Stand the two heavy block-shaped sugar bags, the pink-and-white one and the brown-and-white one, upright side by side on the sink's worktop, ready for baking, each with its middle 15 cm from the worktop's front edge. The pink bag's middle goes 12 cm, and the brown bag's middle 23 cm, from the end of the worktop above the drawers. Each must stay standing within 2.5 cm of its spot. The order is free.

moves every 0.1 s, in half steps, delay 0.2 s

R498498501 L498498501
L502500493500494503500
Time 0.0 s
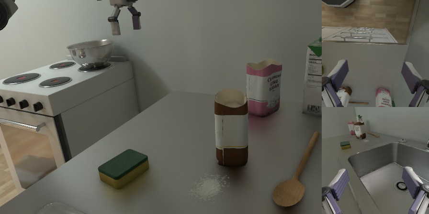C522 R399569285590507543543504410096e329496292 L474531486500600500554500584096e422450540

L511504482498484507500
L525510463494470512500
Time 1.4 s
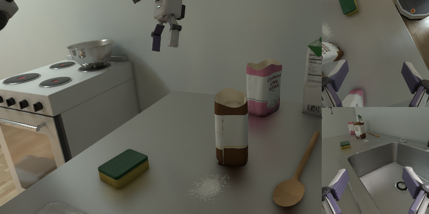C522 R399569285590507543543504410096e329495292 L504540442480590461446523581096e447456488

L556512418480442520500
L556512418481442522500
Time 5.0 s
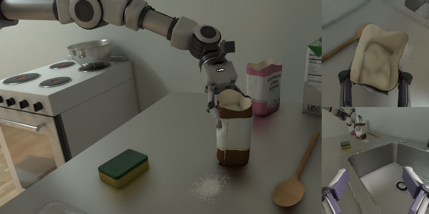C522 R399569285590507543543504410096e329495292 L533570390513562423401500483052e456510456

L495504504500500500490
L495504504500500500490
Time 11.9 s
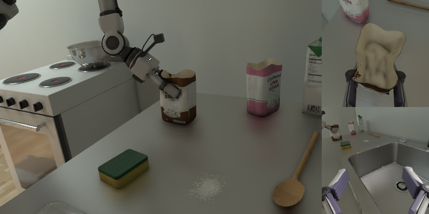C522 R399569285590507543543504410096e329495292 L507569447573562473466500406039e451462487

hold
L500500503
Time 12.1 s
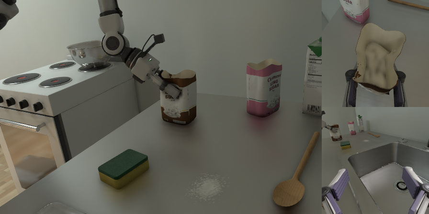C522 R399569285590507543543504410096e329495292 L507569447574562474467500406039e451462487

L501504502500500500540
L501502502500500500540
L501500502501500502540
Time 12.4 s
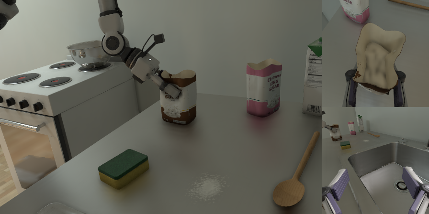C522 R399569285590507543543504410096e329495292 L507569447574562474467500406039e451462487

L500498503501500502536
hold
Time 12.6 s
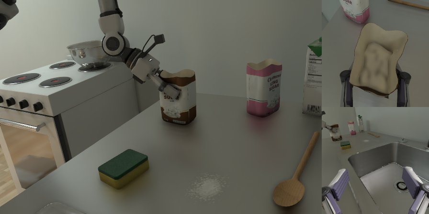C522 R399569285590507543543504410096e329495292 L507570447574562474467500406060e451463486

hold
hold
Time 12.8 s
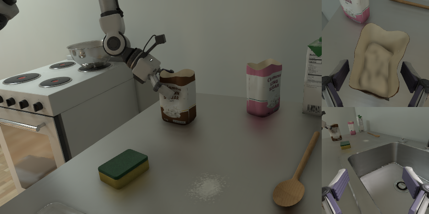C522 R399569285590507543543504410096e329495292 L507570447573563474467500406096e451462486

hold
hold
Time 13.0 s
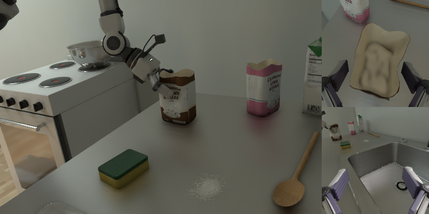C522 R399569285590507543543504410096e329495292 L507570447573563474467500406096e451462486

hold
hold
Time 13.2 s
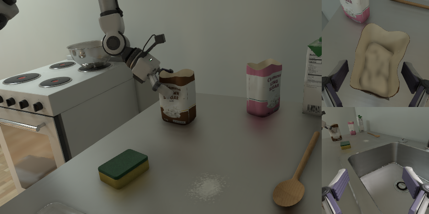C522 R399569285590507543543504410096e329495292 L507570447573563474467500406096e451462486

L500498500
hold
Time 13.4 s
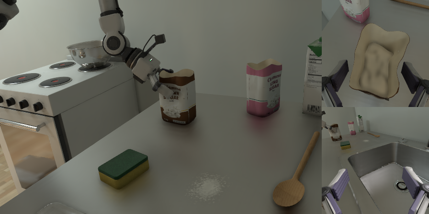C522 R399569285590507543543504410096e329495292 L507570447573563474467500406096e451462486

hold
hold
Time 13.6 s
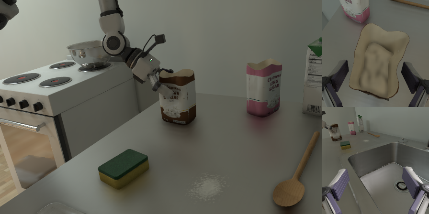C522 R399569285590507543543504410096e329495292 L507570447573563474467500406096e451462486

L495478504499500498500
L494452505
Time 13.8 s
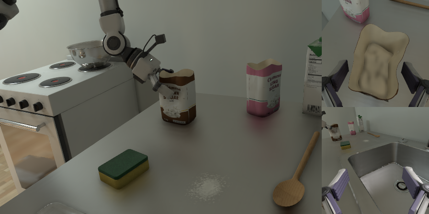C522 R399569285590507543543504410096e329495292 L507570447573563474467500406096e451462486

L495422506499498498500
L499404506500494500500
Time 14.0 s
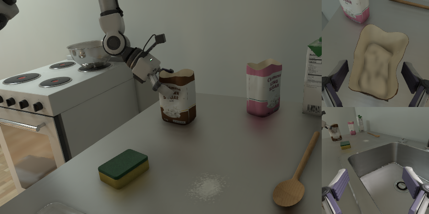C522 R399569285590507543543504410096e329495292 L507569447573563474467500406096e450461487

L520396503500488500500
L544402499500482500500
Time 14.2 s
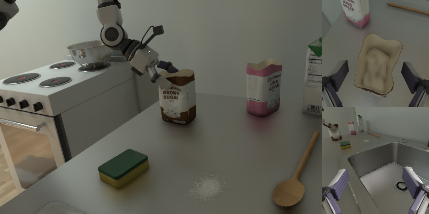C522 R399569285590507543543504410096e329495292 L507561448574562474467500406096e448456491

L575428493501476502500
L597456489504470502500
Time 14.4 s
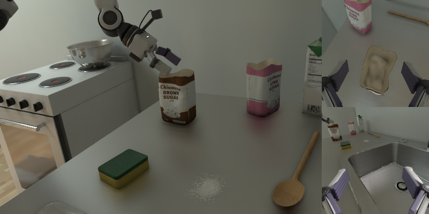C522 R399569285590507543543504410096e329495292 L508551448575562477470500404096e443449493

L609484485504468499500
L612500483505468496500
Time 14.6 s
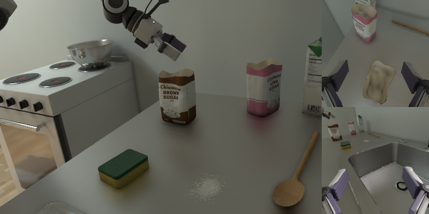C522 R399569285590507543543504410096e329495292 L515543447576563483478500402096e440445490

L611512484502470493500
L608518486500470493500
